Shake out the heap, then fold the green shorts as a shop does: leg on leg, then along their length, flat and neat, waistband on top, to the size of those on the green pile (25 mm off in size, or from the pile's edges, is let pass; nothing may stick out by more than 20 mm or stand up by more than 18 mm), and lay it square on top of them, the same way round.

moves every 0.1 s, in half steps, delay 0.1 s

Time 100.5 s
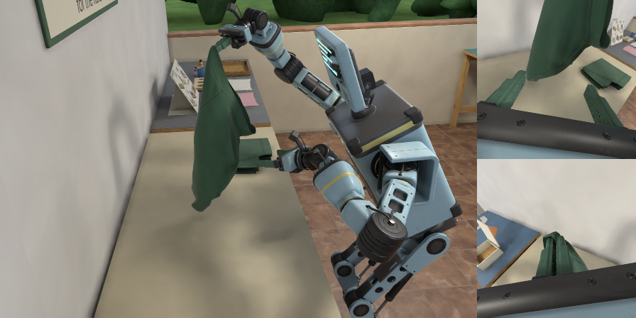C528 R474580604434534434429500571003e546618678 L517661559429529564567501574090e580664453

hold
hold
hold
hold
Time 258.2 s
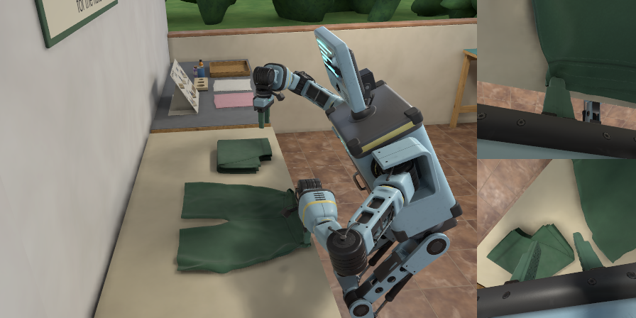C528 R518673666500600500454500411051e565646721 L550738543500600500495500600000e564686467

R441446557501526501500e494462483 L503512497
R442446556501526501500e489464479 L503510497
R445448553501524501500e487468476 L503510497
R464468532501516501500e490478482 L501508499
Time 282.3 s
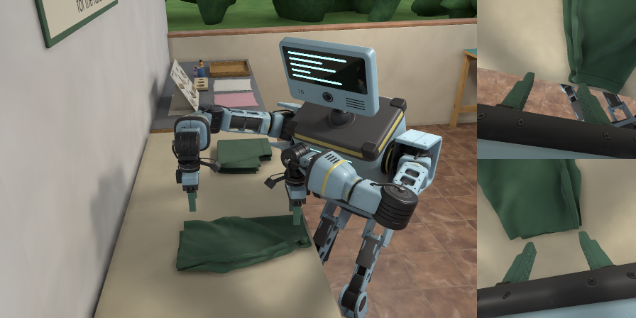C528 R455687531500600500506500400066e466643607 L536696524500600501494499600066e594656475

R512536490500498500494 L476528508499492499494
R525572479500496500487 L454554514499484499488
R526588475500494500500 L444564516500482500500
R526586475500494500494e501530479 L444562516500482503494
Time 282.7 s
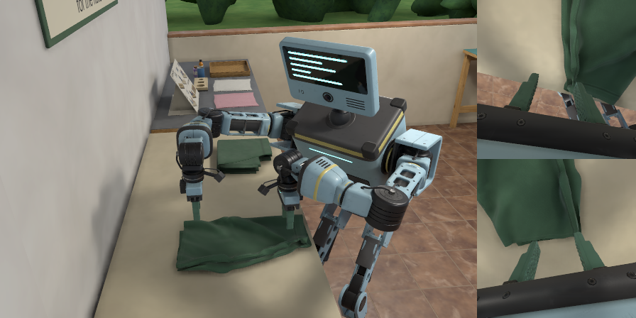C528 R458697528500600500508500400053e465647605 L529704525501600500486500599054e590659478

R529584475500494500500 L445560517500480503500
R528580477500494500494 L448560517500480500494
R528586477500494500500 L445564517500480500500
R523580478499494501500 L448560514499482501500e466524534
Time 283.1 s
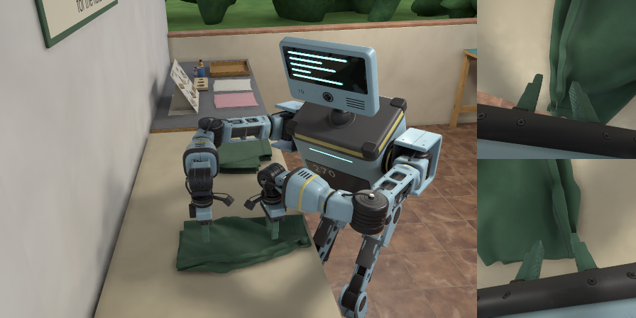C528 R464716523500600501512501401041e466655600 L517718529501600500472500596042e581666484

R517566485 L469552509
R505548494 L490544505
R501540501 L500540500501500501500
R500536500499500499500e500512500 L501538501
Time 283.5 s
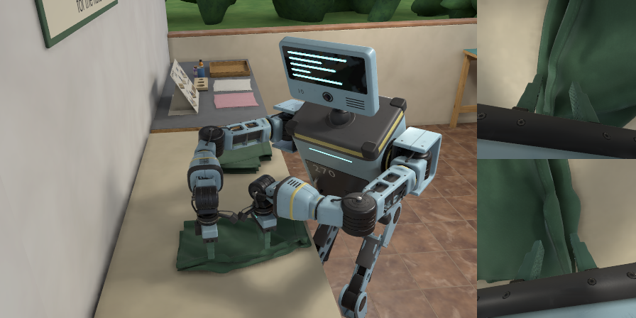C528 R467729520499600500515500401041e467662596 L511729531501600500466500594042e576672489

R500524500 L500522500
R500506500 L500506500
hold
L500500500
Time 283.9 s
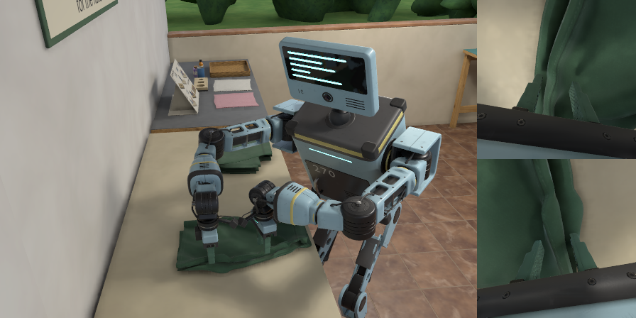C528 R467733520500600500514500401041e467664596 L511733531500600500466500594042e576675489

R500502500 L500502500
R499510499 L500510500
R500518497 L500518500
R501522499 L500522497
R501520499500500500492 L500520497500500500491
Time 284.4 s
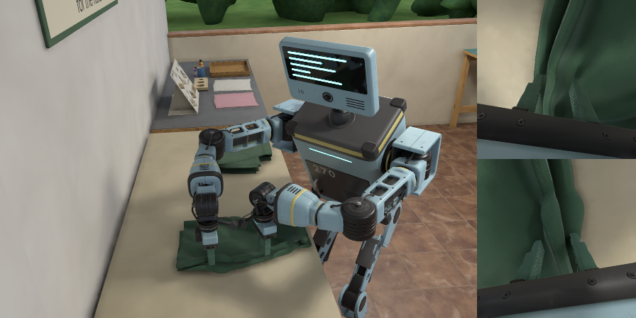C528 R467735520500600500514500401041e467665596 L511735531500600500466500594042e576676490

R500512497 L501512496
R500504494500500500486 L501504496500500500488
R501500493 L503500494
R501500493500500500490 L503500494500500500490
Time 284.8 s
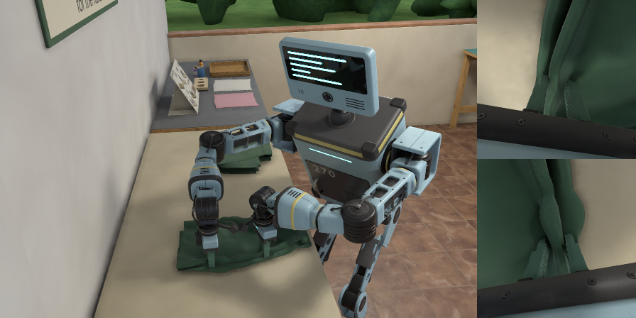C528 R467738519500600500514500401025e468667595 L511738530500600500466500594025e577678490

R500500494500500500490 L503500494500500500490
R500500494500500500493 L503500494500500500494
R501500493 L503500494
R501500493500500500495 L503500494500500500493
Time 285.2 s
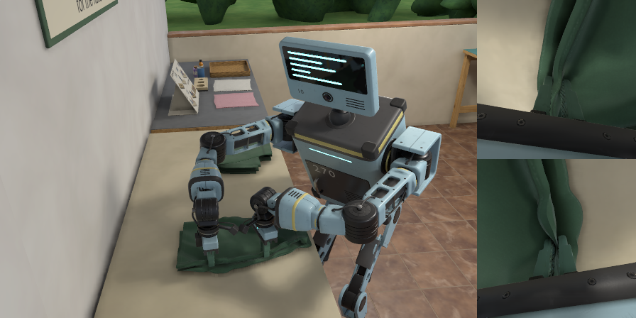C528 R467738518500600500514500401006e468667594 L512738528500600500466500594015e578678489

R501500493 L503500494
R501500493 L501500496
L500500497
hold
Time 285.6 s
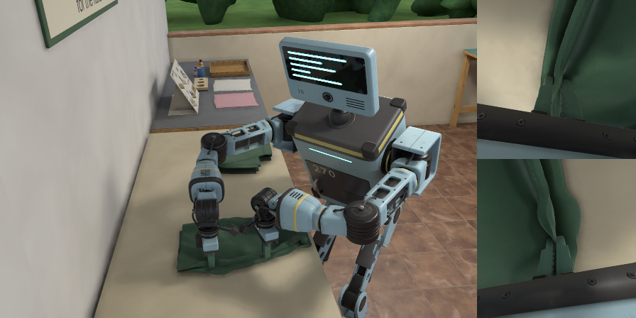C528 R467738517500600500514500401002e469667592 L512738527500600500466500594007e578678488

L501500499500500500495
hold
L500500500
hold
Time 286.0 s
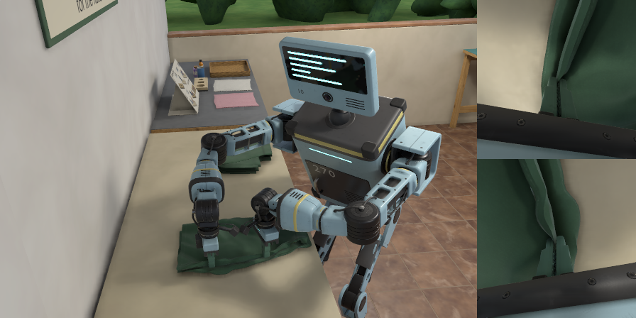C528 R467738516500600500514500401002e469667592 L512738527500600500466500594002e578678488

L500498500
R497496497504502501500 L498496496504502501500
R497492494510502501500 L497492492507504504500
R497490492511502502500 L497492489510504504500
R495490490511502502500 L497492489513504504500
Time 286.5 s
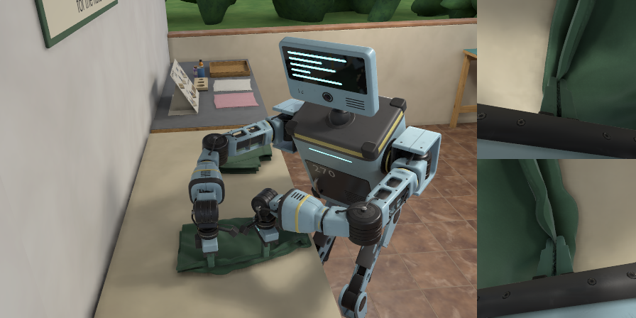C528 R467737516500600504513504401002e471667590 L512737526498600504467496594002e580678487

R494494492511502502500 L497494489513502504500
R497500492511500502500 L497498489513500504500e518502487
R497502492511498502500 L495502490514500505500
R495500490511500502500 L495502487514500505500
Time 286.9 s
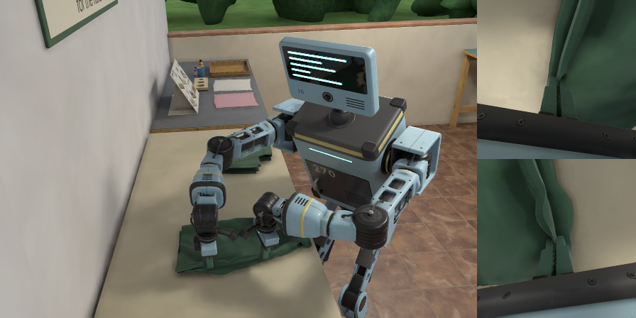C528 R466736514498599513513513402002e475667583 L511736524496599514469485594002e583679484

R494500492510500504500 L495502490514500505500
R494500492509500503500 L495500490514500505500
hold
R500500497503500500500 L500500497
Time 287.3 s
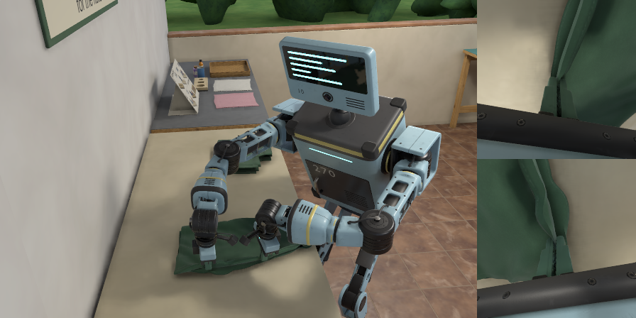C528 R465736512497598520512520403002e481668576 L510736521492597524470474592002e587682482

R500500500
hold
hold
hold
R500500497497500500510 L500500497499500499510
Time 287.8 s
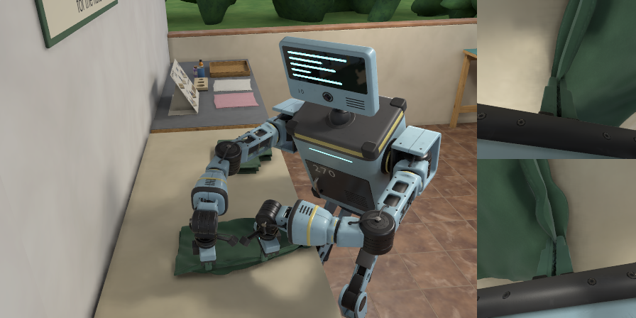C528 R465736512497598521512521403002e482668575 L510736521492597524470474592002e587682482

R500502494494500500519 L500502494496500499520
R501502493493500499500 L500502494493500499500
R501502493493500499521 L501500493493500499500
R501500484491500497500 L502500486491500497500
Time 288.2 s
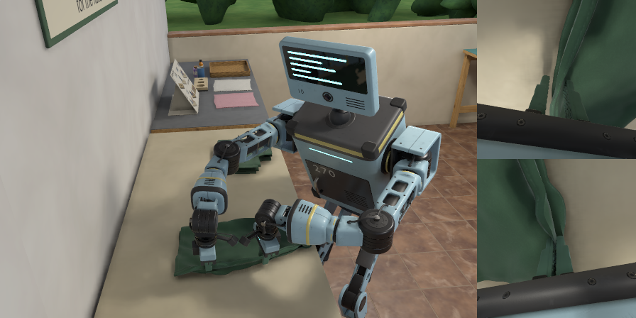C528 R465736511497599517512517402002e481668576 L510736520493598521469478593022e587681482

R501498479490500499523 L504500479490500496503
R503498476490500499500 L505498477490500496500
R503498476490500499500 L505498477490500496500
R503498476489500498500 L505498474490500496500
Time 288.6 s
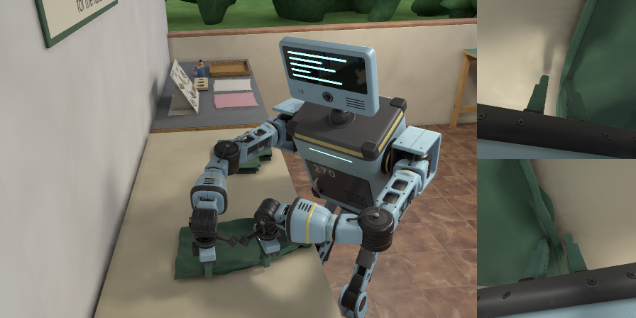C528 R466736506499600509512510401025e481669576 L511736516495599514469486594025e586679482

R504494479489500498510 L506494476490500496510
R504468493492508500500 L509468478490498496500
R506438505494516500508e477456525 L511438483490494496508
R506424514496518499500 L514424485490492496500e503448491
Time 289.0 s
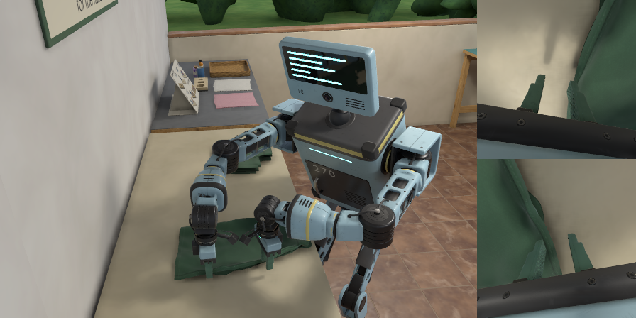C528 R466731503499600502508502400042e480668577 L513731511498600506467494594042e586676481

R508430515496516499500 L514430485490494496500e504450493
R503456508497510500500 L507458490
L501488496
hold
